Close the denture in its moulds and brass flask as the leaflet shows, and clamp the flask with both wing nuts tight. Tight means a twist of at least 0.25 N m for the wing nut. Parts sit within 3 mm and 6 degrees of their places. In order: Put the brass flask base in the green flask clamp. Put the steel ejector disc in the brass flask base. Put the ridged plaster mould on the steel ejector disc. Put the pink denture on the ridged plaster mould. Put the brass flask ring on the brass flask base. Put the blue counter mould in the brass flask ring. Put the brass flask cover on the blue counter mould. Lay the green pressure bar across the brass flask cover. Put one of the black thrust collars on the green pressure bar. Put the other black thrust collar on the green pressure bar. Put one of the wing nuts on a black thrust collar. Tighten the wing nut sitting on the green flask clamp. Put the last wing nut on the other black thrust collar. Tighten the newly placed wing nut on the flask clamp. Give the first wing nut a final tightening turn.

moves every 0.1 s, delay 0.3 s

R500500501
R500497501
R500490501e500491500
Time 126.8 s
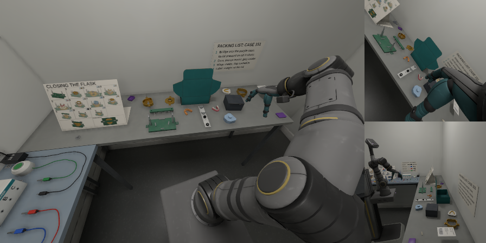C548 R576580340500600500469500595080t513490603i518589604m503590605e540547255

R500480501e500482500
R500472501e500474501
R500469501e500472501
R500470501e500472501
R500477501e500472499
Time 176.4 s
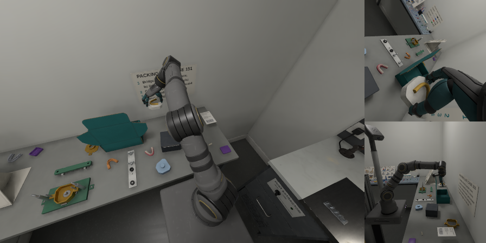C548 R461599369494598518409503458065t514503605i517580606m504581605e502557298

R477493432500472498500e506488472
R481497444499477499500e504491478
R487499461499483499500
hold
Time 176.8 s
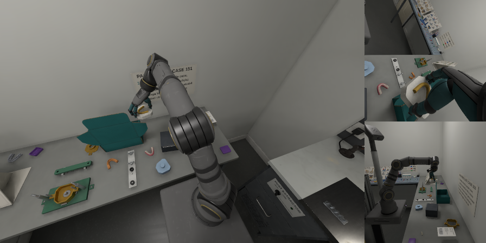C548 R453594345490598516428505431065t514503605i517580606m504581605e506551286

hold
R500499498
hold
R501499500
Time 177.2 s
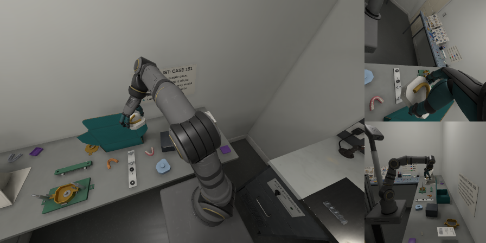C548 R449594335489598514439505421065t514503605i517580606m504581605e506550283

hold
B500507501
B500519501
B500534502
B501547503
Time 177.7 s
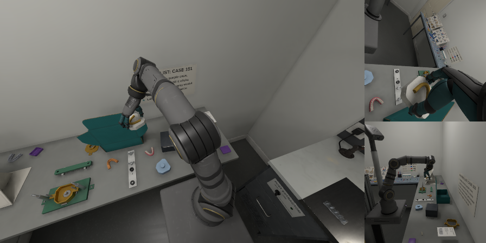C548 R449594334489598514439504421065t514503605i517580606m504581605e505550283

B501557504
B500564505
B500566505
B500566505
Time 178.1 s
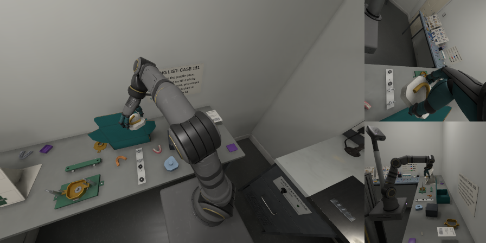C548 R449594335489598514439504421065t514503605i517580606m504581605e506550283

Ri500485502m499489500 B501561504
B501553504
B501542503
B500529502
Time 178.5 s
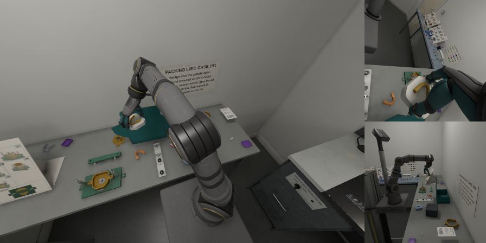C548 R449594335489598514439505421065t514503605i517581606m503581605e506550283

B500515501
hold
hold
hold
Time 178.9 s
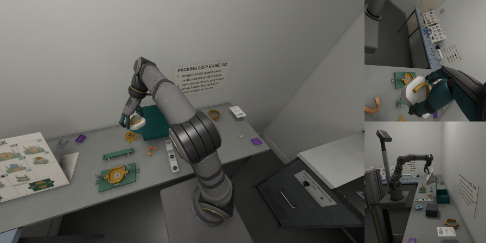C548 R450594335489598514439505421065t514503605i518581606m503581606e507550283

Rt500527497
hold
hold
R492499491500492500500
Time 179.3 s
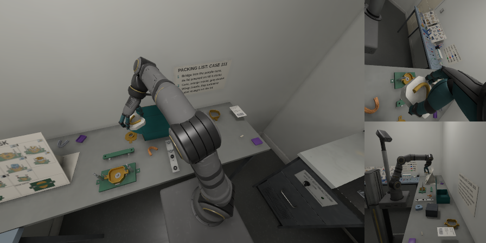C548 R449594335489598514439505421065t514503605i518581606m503581606e506550283

R480500481501484500500
R466503468501473500500
R456508459501466500500
R450517453501461500500
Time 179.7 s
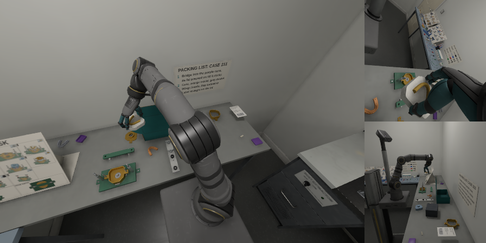C548 R447594332488598514444505417065t513503605i518581606m503581606e505550283

R448528451501459500500
R451542453501461500500
R455554457501465501500e460529497
R463565465501471501500e463529495
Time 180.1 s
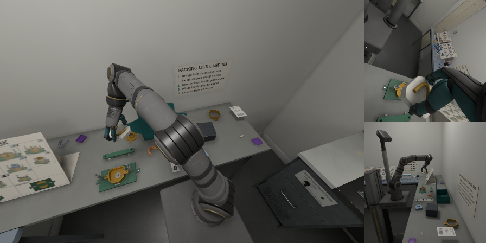C548 R432599319484598510481507402065t513503605i518581606m503581606e495555284

R471573472501477501500
R479579479501483501500
R486582485501488501500
R491582491500492501500
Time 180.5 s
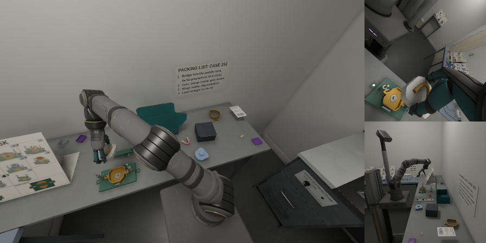C548 R418618306482598505516508402065t513503605i518581606m503581606e483565284

R496578495500495500500e480529502
R499566498e483526502
R501550499t500527497m501488499
R501530500
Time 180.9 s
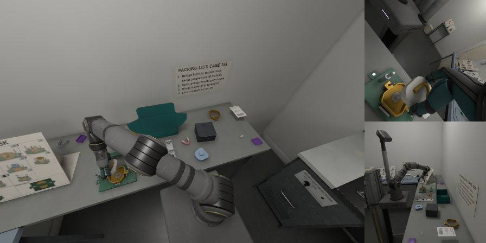C548 R414645302481598503528508404065t513503605i518581606m503581606e476574284

hold
hold
hold
hold
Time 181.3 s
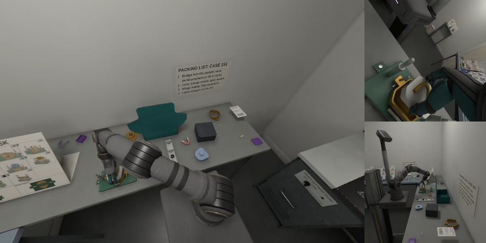C548 R414658302481598503529508405065t513503605i518581606m503581605e472579284

R501499501
R500500502501501499500
R499501504501501498500
R499502505502502497500
R499503505502502496500
R499503504
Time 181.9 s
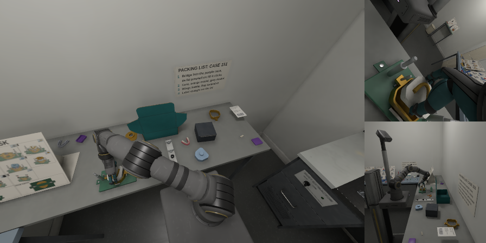C548 R414658302482598503528509404065t513503605i518581607m503581605e472580285

R500503502
R500502500
R501502499
R501502498499500500500
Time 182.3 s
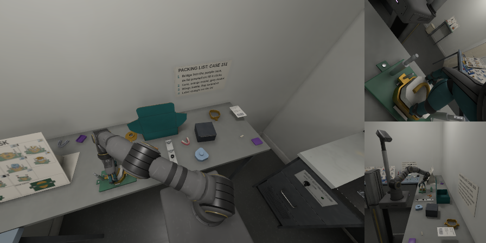C548 R413660303485599505527509404065t513503605i518581607m503581605e471582285

R501502499498500500500
R501502500497500499500
R501502501497500499500t502527497m500488500
R501502501496500499500
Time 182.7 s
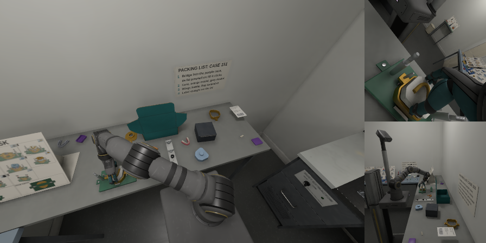C548 R413661303485599505527508404065t513503605i518581607m503581605e471582285

R501502502496500499500
R501501502495500499500
R501501503496500499500
hold
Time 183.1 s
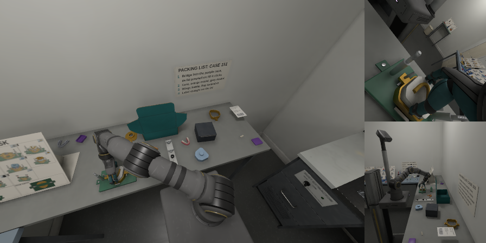C548 R413662303487599501527504404065t513503605i518581607m503581606e470585287

hold
R501499501499500500500
hold
hold
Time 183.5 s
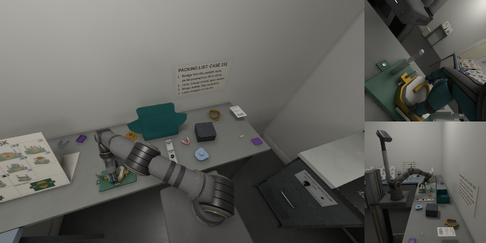C548 R413662303488599497527501404065t513503605i518581607m503581606e470587289

hold
R501500501t501514500i499492501m500494500
Rt499500500i500499500m500499500
Rt500499500i500501500m500501500
Rt500499500i500501500m500502500
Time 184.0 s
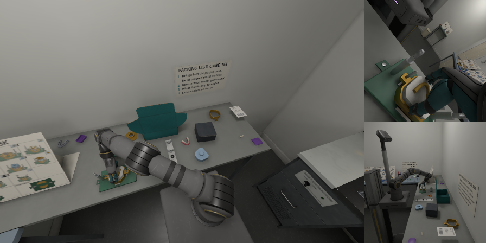C548 R413662303488599497527500404065t513503605i518581607m503581606e470587289

Rt500499500i500502500m500502500
R500499500t500497500m500503500
Rm500502500
Ri501502499
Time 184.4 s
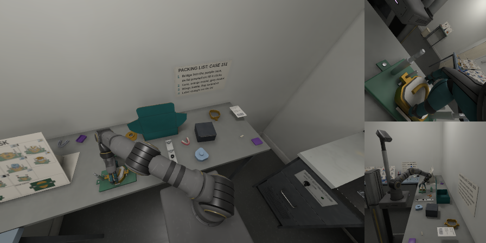C548 R413662303488599497527500404069t513501605i517583606m503583606e470587289

hold
hold
R501494500i500503499
R501485500
R501478500
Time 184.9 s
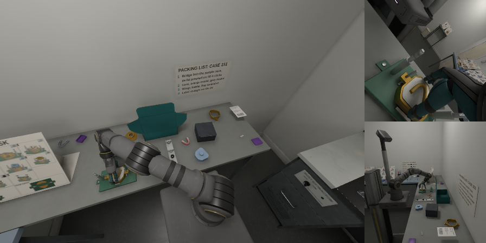C548 R413662303488599497527500404072t513498605i518582606m503585606e470587289

R501474501t500496500i500504499
R501478501
R501486501t500496499i500503499
Rm501501500
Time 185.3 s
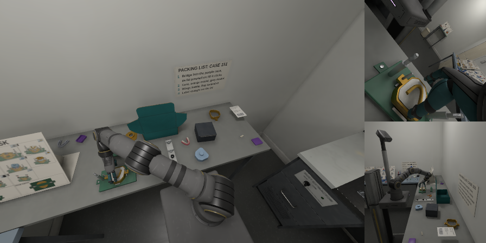C548 R413657303487599497527500404074t513497605i518583606m503585606e471585289

hold
Rt500499500
hold
R501497500500501500500t500505500i500497500m500498499
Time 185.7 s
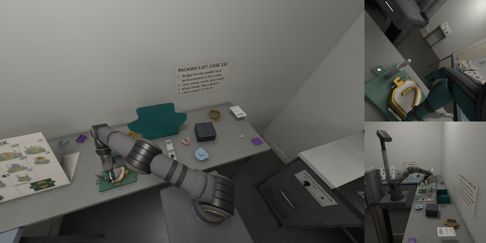C548 R413653303488599497527500404079t513494604i518586605m504585606e472583289

R504488501500502500500i500495500m500496499
R510478502500505500500t500505500i500495500m500496500
R529478506500514499500t500503500i500496500m500495500e519462490
R550485510500525498500t500507501i500496501e531448486
R568493513499534498500t500502500i500499500m500498500e541443485
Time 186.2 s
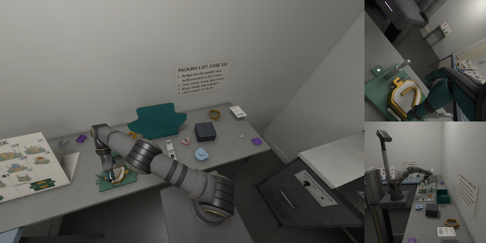C548 R414652303488599497526500403071t513498604i518581605m504583605e473581288

R577497515499538497500t500505500i500497500m500499500
R580499517499540497500t500510500i500493500m500497500
R579500519499541496500t499500500i500501500m500499500
R577500523498541497500t500495499
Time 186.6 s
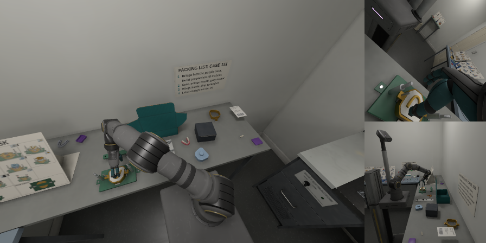C548 R428647306488599500499500400063t513502605i518578606m504579605e484564284

R574500528498541497500
R571500534498540497500e536483501
R568500539498540497500t500498500e529489503
R565500545497540498500e521494507
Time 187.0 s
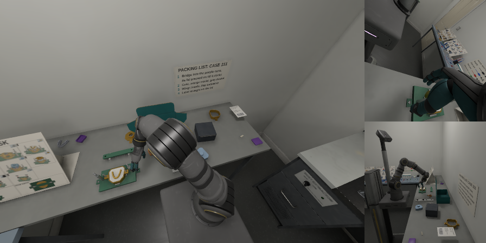C548 R453647313492600503455499410061t512503605i518578606m504577605e500552283

R563499550497541498500e514498511
R560499554497541498500
R559500557498540498500
R557500559498540498500
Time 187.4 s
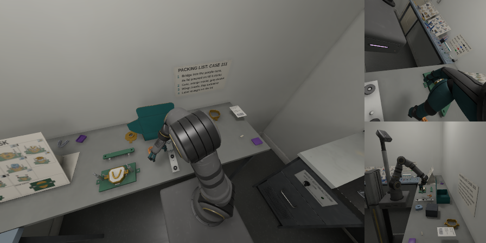C548 R475647325496600503421499439065t513500604i518578606m504578605e508550285

R556503558498539498500
R549515551498535499500
R540529541499528499500e490524538
R526537527499518499500e488525535
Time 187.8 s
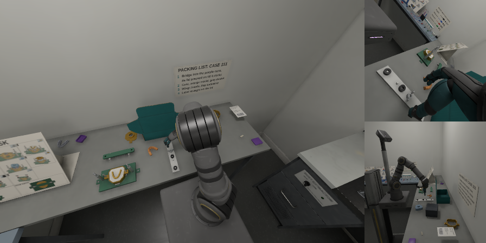C548 R494647343499600501402499479065t513500604i518578606m504578605e508552292

R513536514
R504525505
R501513501501501500500
hold
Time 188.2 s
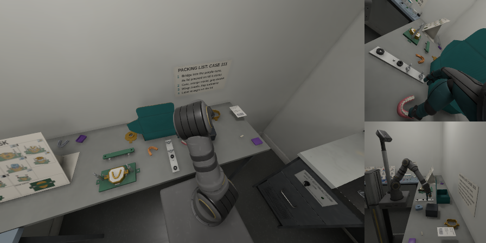C548 R506655355500600499400500509065t513500604i518578606m504578605e506559303

R500501500
hold
hold
hold
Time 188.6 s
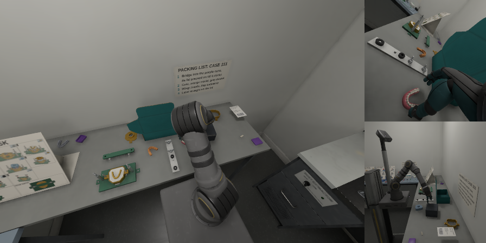C548 R507660356500600500401500511065t513500604i518578606m504578605e505561305

hold
R499500500
hold
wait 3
R500508501500499500500
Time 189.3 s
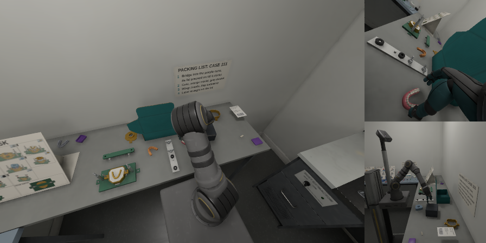C548 R506660356500600500401500511065t513500604i518578606m504578605e505561305

R500517501
R500525501
R500527501500499500500
R500524500
R500520500
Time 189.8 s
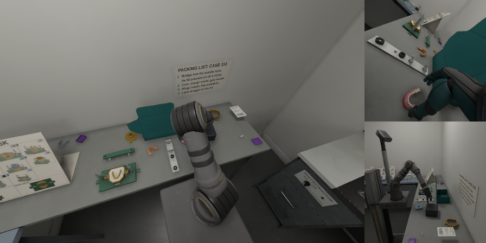C548 R506663356500600500401500510065t513500604i518578606m504578605e504563308

R500513500
hold
hold
hold
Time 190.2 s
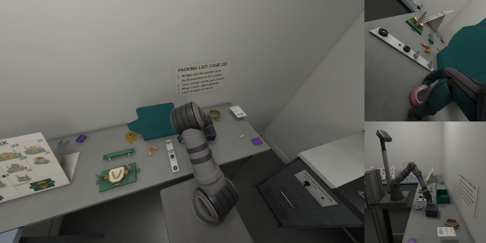C548 R506671356500600500400500510065t513500604i518578606m504578605e504567312

Rt500504500i500499499m499497500
Rt500510500i500494499m499491500
Rt500513501i500489500m500488501
Rt500505501i500496501m500495501
Rt500507500i500497500
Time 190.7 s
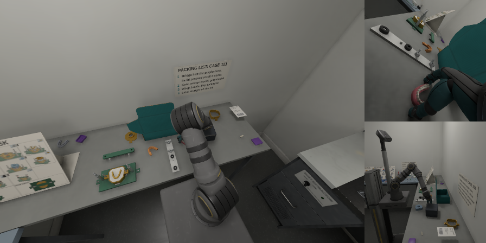C548 R506671356499600500400499510064t513501604i518578605m504577605e504567312

Rt501510500i500496500m500499500
Rt501512499i500494500
Ri500494500m500498500
Rt501511499i500494500m500496500
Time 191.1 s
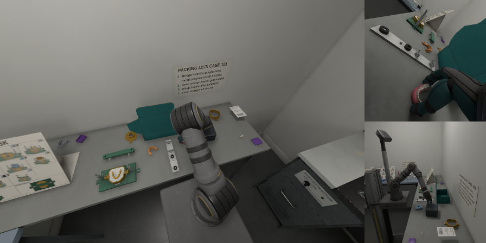C548 R506671356500600500400500510051t512507605i518571605m503570605e504567312

Rt500511499i500492499m500494499
hold
hold
R501500500
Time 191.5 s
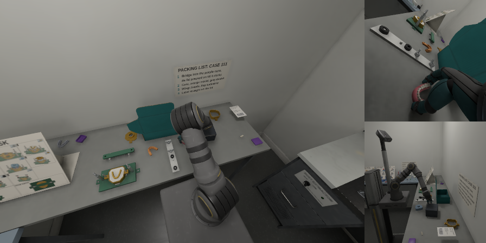C548 R506671356500600500400500510046t513510605i518569606m503570605e504567312

R500489500e498495494
R499474500
R494454499
R486440497500501501500
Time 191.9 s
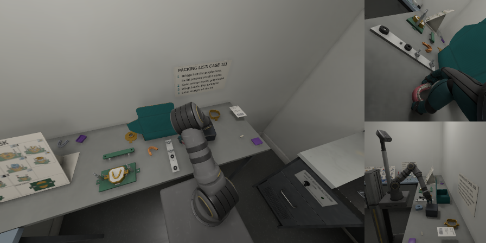C548 R506671356500600500400500510044t513511605i519567605m503569605e504567311

R472435494500503501500
R459438492500504500500e512465447
R445448488500505500500t500511499i499495500m501494500e512472449
R435458486500506500500
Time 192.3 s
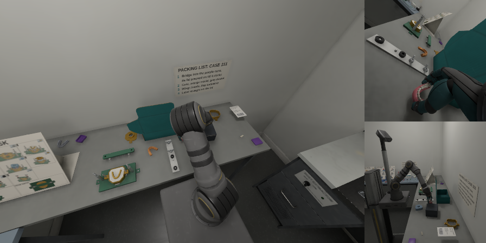C548 R503657356500600500401500510044t513511605i519566605m503569605e506557300

R428467484499507501500
R426473481499507501500
R426477477500507501500
R426479473500508501500
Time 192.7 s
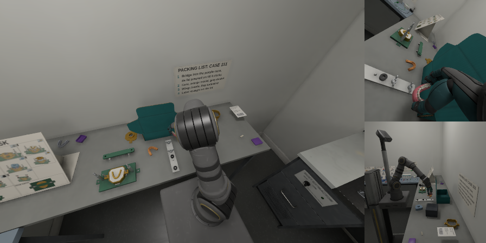C548 R486641352500600501401500516044t512511605i519566606m503569606e510549285

R428482467500508501500
R430485462500508501500
R433488456500507501500
R435491451500507501500e495500483
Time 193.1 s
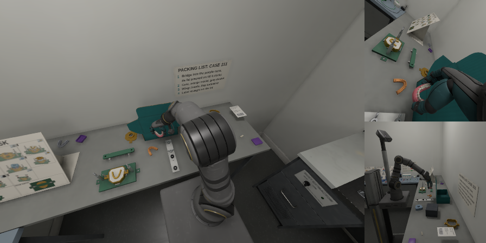C548 R462633345500600500403500524044t512511605i519566606m503569606e512547278

R438494447500507501500e490501481
R441498444500508501500
R444504443500508501500
R446512443500507501500
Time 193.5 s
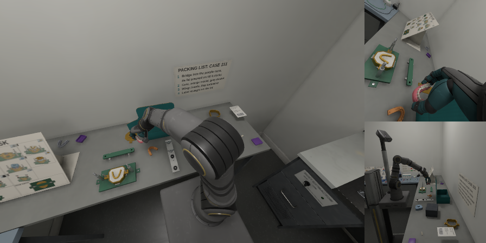C548 R440630331500600500405500532044t512511605i519566606m503569606e511546273

R451526447500506501500
R457541454500506501500t502511499i498495499m501494499
R469555466
R480562478500503500500
